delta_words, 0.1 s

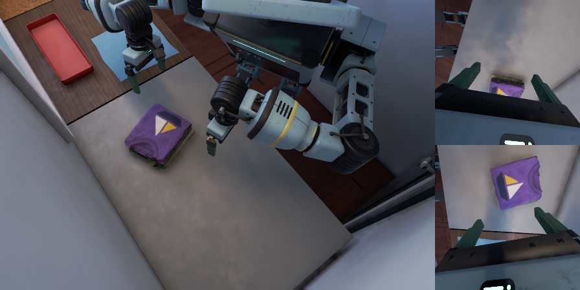R -186 819 610, 4 98 -19, -54 -14 -83, 110. L 37 829 420, -3 100 3, -54 1 -84, 110. Base. Camera 1827, 2 90 43, 100 -2 0

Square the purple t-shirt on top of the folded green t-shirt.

done
